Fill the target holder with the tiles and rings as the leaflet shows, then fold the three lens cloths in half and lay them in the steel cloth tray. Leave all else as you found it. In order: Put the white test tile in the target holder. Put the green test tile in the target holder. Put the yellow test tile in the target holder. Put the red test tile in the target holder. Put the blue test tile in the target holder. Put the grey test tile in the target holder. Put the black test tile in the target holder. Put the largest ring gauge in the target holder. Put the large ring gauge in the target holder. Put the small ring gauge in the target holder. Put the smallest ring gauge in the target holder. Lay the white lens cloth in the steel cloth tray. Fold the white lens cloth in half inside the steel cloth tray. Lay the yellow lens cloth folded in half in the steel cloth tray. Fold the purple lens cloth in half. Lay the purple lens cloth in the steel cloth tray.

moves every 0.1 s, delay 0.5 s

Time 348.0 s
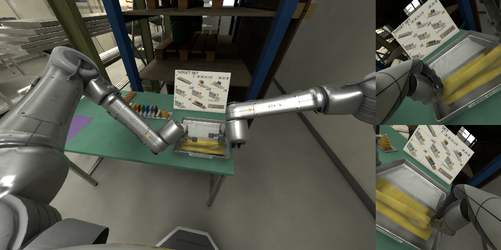C544 R543630355501600504516496599000t517538634i524547633m508550634r489547560e610534309 L493634358501600503485503401000t519447632i525432634m507436634r489454560e416534341 E510544

R498499488499500500500t502519493 L499499489t500489495
R498502489t502519493 L498501490t500489495e502500501
R498505491499500500500t502519493 L498504492499500500500t500489495
R500506496t502519493 L500506496t500489495
R501506503t502519493 L501507501t500489495
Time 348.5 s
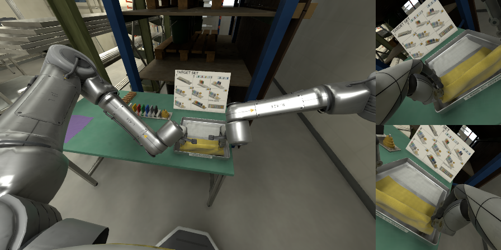C544 R542628349500600501516499599000t517538634i523547633m508550634r489547560e611533308 L492633353501600501485501401000t519447632i525432634m507436634r489454560e415534340 E510544

R501504508501500500500t502519493 L501505505501500500500t500489495
R502502510502500500500t502519493 L501502508502500500500t500489495
R502500510t502519493 L501500509t500489495
R502500510501500499500t502519493 L502499509502500500500t500489495
R502500510502500499500t502519493 L502499509t500489495
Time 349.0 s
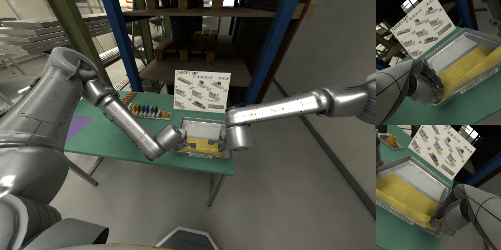C544 R541631346500600500516500599000t517538634i524548633m508550634r489547560e611535309 L491635350501600500485500401000t519447632i525432634m507436634r489454560e415536341 E510544

R502501510t502519493 L501500509502500499500t500489495
R502502510502500500500t502519493 L501502508t500489495
R501503509t502519493 L501503508502500500500t500489495e505502501
R502504509502500500500t502519493e497502502 L501503508502500500500t500489495
R502504509502500500500t502519493 L502503508t500489495
